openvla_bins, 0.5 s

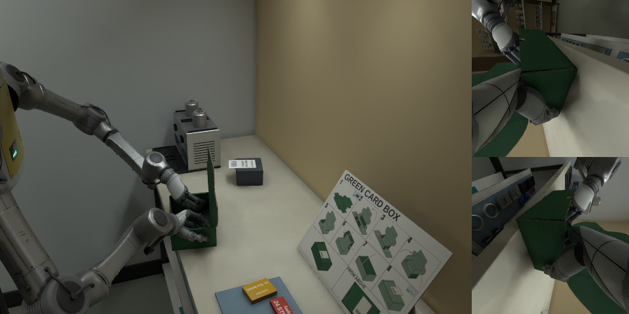R -102 256 1279, 78 50 38, -16 -43 89, 16, tips 17 40 133, 24 74 134, 6 70 134, -11 68 130. L -137 183 1479, 76 48 43, -22 -43 87, 4, tips 16 -36 134, 24 -56 135, 6 -57 134, -11 -57 132. Base. Camera 1651, -1 -90 -43

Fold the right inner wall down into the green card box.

128 126 127 128 128 128 1 127 129 127 128 126 127 128 127 127 127 127 128 128 128 128 128 128 128 0 128 128 128 128 128 128 128 128 128 128 128 128 128 128 128
